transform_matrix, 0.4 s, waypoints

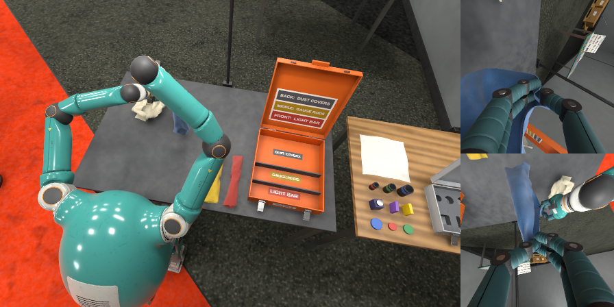R 512 -106 484, 61 12 -79, 0 99 14, 0, tips 0 -5 146, 12 5 147, -12 5 148. L 678 -42 248, 71 -41 -57, 63 3 77, 0, tips 0 2 145, 12 -2 145, -12 -6 147. Base. Camera -64 -411 1124, 46 4 -89, 17 -98 5
right matrix: -0.795 -0.001 0.606 0.512 0.087 0.990 0.115 -0.106 -0.600 0.144 -0.787 0.484; gripper: 0.000; thumb: 0.000 -0.005 0.146; index: 0.012 0.005 0.147; middle: -0.012 0.005 0.148
left matrix: 0.303 0.635 0.711 0.678 0.910 0.029 -0.414 -0.042 -0.284 0.772 -0.568 0.248; gripper: 0.000; thumb: 0.000 0.002 0.145; index: 0.012 -0.002 0.145; middle: -0.012 -0.006 0.147
base: 0.000 0.000 0.000

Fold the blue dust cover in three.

right matrix: -0.840 -0.040 0.541 0.465 0.089 0.974 0.210 -0.103 -0.536 0.225 -0.814 0.477; thumb: 0.000 0.009 0.139; index: 0.012 -0.005 0.142; middle: -0.012 -0.009 0.142
left matrix: 0.434 0.604 0.668 0.685 0.898 -0.229 -0.377 -0.054 -0.075 0.763 -0.642 0.272; gripper: 0.001; thumb: 0.000 -0.027 0.125; index: 0.012 0.018 0.134; middle: -0.012 0.018 0.134
